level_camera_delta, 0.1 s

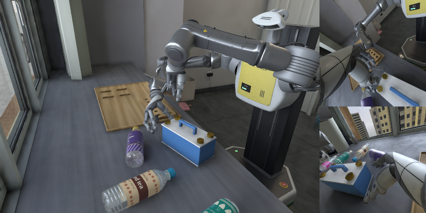R 20 464 789, 53 57 -63, -76 0 -64, 104, tips 9 -11 133, 25 108 136, 7 113 135, -11 44 71. L 70 324 772, 0 100 -1, 6 -1 -100, 40, tips 14 -23 134, 26 -79 136, 7 -79 135, -11 -44 71. Base. Camera 521, 0 43 90, 100 0 0

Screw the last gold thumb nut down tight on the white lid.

R481467522500500500499t500500500i501505498m500500500r500500500 L500465500500487500500t500501500i500500500m500500500r500500500 B500500500
